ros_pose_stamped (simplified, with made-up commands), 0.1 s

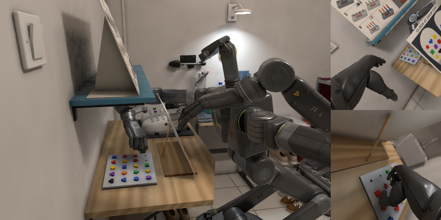R 507 -14 41, 10 9 -99, -48 88 3, 21, tips 17 21 107, 17 72 108, 6 43 74, -10 41 66, -21 39 59. L 354 364 279, 24 -14 -96, -83 48 -28, 96, tips 15 12 123, 21 -106 124, 4 -106 125, -13 -107 122, -28 -104 102. Base. Camera 569 913 514, -19 -94 -29, -98 20 -1
right_pose: {position: {x: 0.5074, y: -0.0143, z: 0.0412}, orientation: {x: -0.245, y: 0.967, z: 0.031, w: 0.060}}
right_gripper: {position: 0.0213}
right_thumb: {thumb_x: 0.0168, thumb_y: 0.0213, thumb_z: 0.1066}
right_index: {index_x: 0.0166, index_y: 0.0717, index_z: 0.1081}
right_middle: {middle_x: 0.0062, middle_y: 0.0435, middle_z: 0.0741}
right_ring: {ring_x: -0.0096, ring_y: 0.0405, ring_z: 0.0659}
right_little: {little_x: -0.0214, little_y: 0.0388, little_z: 0.0594}
left_pose: {position: {x: 0.3538, y: 0.3635, z: 0.2792}, orientation: {x: -0.495, y: 0.857, z: -0.120, w: 0.072}}
left_gripper: {position: 0.0960}
left_thumb: {thumb_x: 0.0150, thumb_y: 0.0120, thumb_z: 0.1231}
left_index: {index_x: 0.0211, index_y: -0.1057, index_z: 0.1242}
left_middle: {middle_x: 0.0040, middle_y: -0.1062, middle_z: 0.1253}
left_ring: {ring_x: -0.0126, ring_y: -0.1069, ring_z: 0.1215}
left_little: {little_x: -0.0282, little_y: -0.1044, little_z: 0.1022}
base: {forward: 0.0000, left: 0.0000, turn_left: 0.000}

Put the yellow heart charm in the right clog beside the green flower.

right_pose: {position: {x: 0.5178, y: 0.0292, z: 0.0400}, orientation: {x: -0.316, y: 0.947, z: 0.031, w: 0.050}}
right_gripper: {position: 0.0215}
right_thumb: {thumb_x: 0.0167, thumb_y: 0.0207, thumb_z: 0.1068}
right_middle: {middle_x: 0.0063, middle_y: 0.0435, middle_z: 0.0742}
right_ring: {ring_x: -0.0096, ring_y: 0.0409, ring_z: 0.0652}
right_little: {little_x: -0.0213, little_y: 0.0388, little_z: 0.0595}
left_pose: {position: {x: 0.3540, y: 0.3638, z: 0.2784}, orientation: {x: -0.495, y: 0.857, z: -0.120, w: 0.071}}
